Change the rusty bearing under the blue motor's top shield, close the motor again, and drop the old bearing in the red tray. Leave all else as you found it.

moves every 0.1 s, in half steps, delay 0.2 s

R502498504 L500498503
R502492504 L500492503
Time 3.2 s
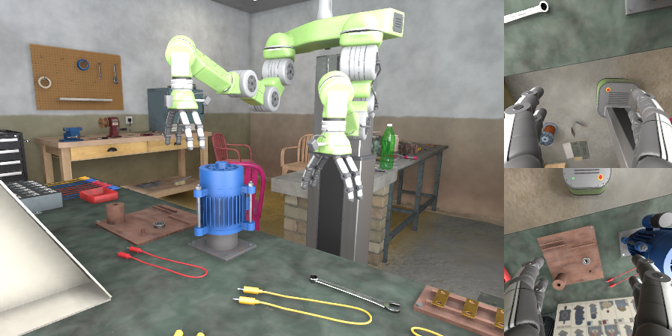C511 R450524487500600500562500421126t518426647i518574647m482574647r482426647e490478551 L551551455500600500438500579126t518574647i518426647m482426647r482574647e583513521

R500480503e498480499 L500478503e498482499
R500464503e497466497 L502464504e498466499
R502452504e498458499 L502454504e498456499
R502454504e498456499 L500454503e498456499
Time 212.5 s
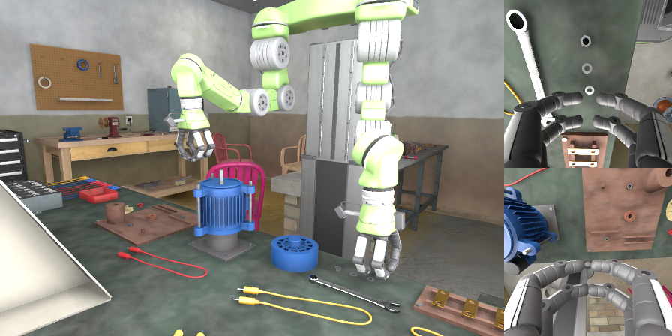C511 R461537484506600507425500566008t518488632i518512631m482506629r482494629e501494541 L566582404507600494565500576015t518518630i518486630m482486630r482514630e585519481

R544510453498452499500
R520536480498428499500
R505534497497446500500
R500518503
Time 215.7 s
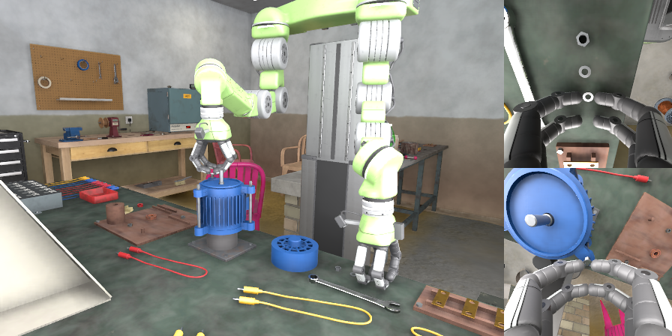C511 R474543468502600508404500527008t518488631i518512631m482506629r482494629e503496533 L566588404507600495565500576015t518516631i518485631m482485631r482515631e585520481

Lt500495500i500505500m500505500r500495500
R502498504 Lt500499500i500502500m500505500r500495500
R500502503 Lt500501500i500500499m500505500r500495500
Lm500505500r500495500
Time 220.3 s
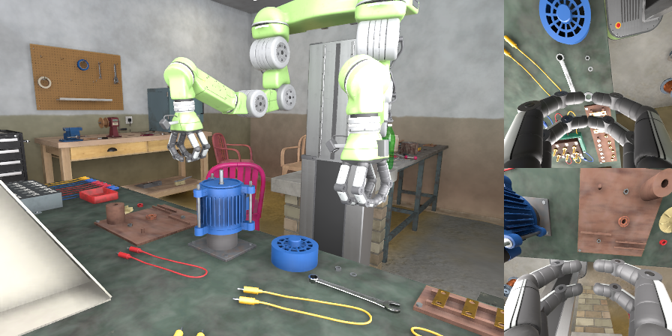C511 R452541493506600507419500558015t518485631i518515631m482515630r482485631e499495543 L555545407505600493582500557008t518512631i518488631m482494630r482506630e583506479

R490596526500518500500 L405460526500526500500
R500600518500516500500 L403468527502526501500
R504594511e506532508 L401476525502524501500e453484481
R505582507499492502500 L398482526500522500500
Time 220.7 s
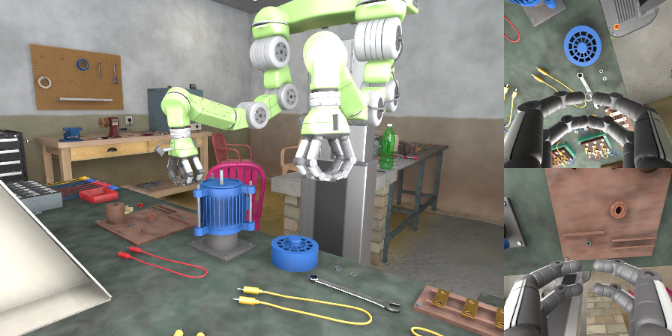C511 R448561499507600507428500570015t518485631i518515631m482515630r482485631e500506547 L535535412504600492592500539008t518512631i518488631m482494630r482506630e576499477

R503564503499482502500 L398488526502522501500
R502538501500486503500 L400492527500522503500t500496498i500507496
R502516501 L400496527500522503500
R503504503 L400498527499522502500
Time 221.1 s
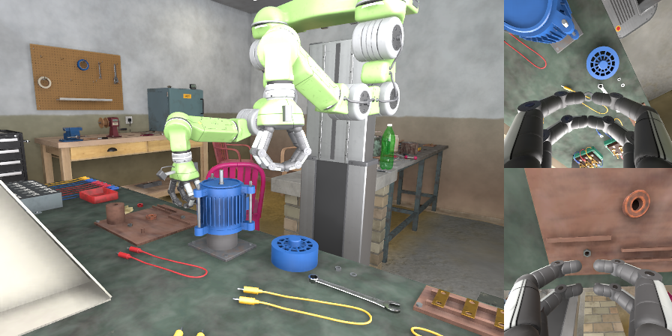C511 R449578500507600507425500566015t518485631i518515631m482515630r482485631e501512549 L512531417503600492597499523008t518512631i518488631m482494630r482506630e565495473

L398498528500520503500
R502500501 L400498527500520503500
L398500526500520503500
L398504526499522502500
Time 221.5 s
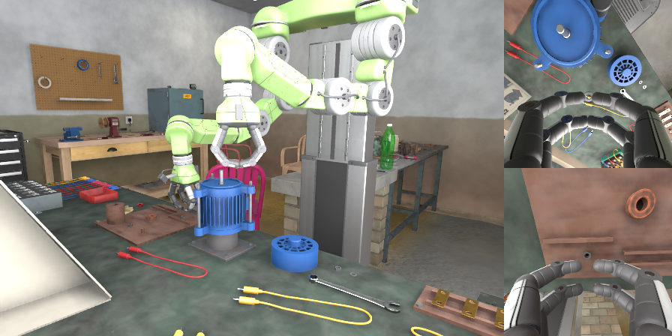C511 R449579500506600507424499565015t518485631i518515631m482515630r482485631e502513549 L490531423502600492600499507008t518512631i518488631m482494630r482506630e552491471

Re502520501 L412516522499520502500
Re502520501 L446540514499514504500
L479554506499508504500
L500540500
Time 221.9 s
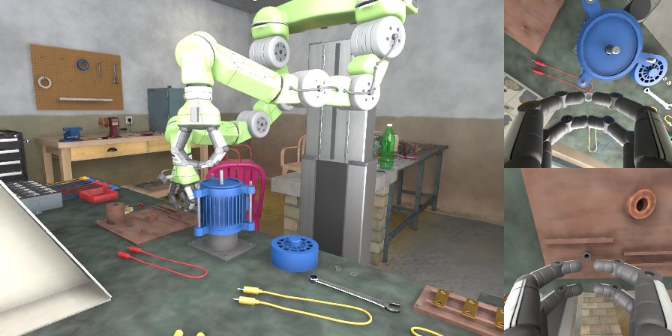C511 R449580500506600507424500565015t518485631i518515631m482515630r482485631e502514549 L469534428501600492600499492008t518512631i518488631m482494630r482506630e537486469

L507518498
hold
L503502500
hold
